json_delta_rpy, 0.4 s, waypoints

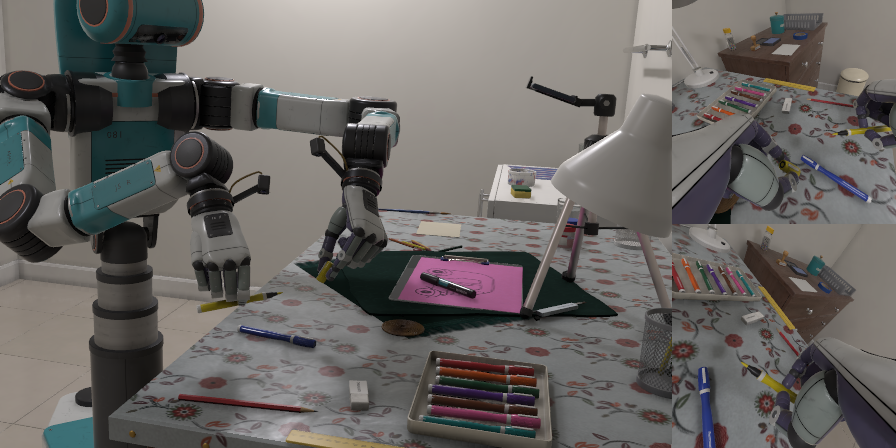R 682 -21 821, 1 12 -99, 97 -24 -2, 0, tips 18 38 104, 19 56 103, 7 33 70, -8 28 64, -17 31 56. L 661 134 853, -15 -49 -86, -99 1 17, 0, tips 16 -38 121, 16 -62 122, 7 -33 70, -8 -28 64, -17 -31 56. Camera 1582 -414 1167, -83 51 -22, 51 86 4

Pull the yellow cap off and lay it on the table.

{"right": {"position": {"x": 19.3, "y": -0.9, "z": -25.8}, "rotation": {"roll": -3.5, "pitch": -0.1, "yaw": 0.0}, "thumb": {"thumb_x": 2.5, "thumb_y": 16.0, "thumb_z": -11.0}, "index": {"index_x": 3.1, "index_y": -13.0, "index_z": -8.8}, "middle": {"middle_x": -0.1, "middle_y": -0.3, "middle_z": 0.4}, "ring": {"ring_x": -0.2, "ring_y": 0.1, "ring_z": -1.6}, "little": {"little_x": 0.5, "little_y": 0.1, "little_z": 0.9}}, "left": {"position": {"x": 4.5, "y": 18.7, "z": -28.0}, "rotation": {"roll": 15.1, "pitch": -5.0, "yaw": -4.6}, "thumb": {"thumb_x": 1.6, "thumb_y": -10.9, "thumb_z": -4.1}, "index": {"index_x": 1.7, "index_y": 10.1, "index_z": -2.5}, "middle": {"middle_x": 0.0, "middle_y": 0.0, "middle_z": -0.1}, "ring": {"ring_x": -0.2, "ring_y": -0.1, "ring_z": -1.6}, "little": {"little_x": 0.7, "little_y": 0.0, "little_z": 0.8}}}
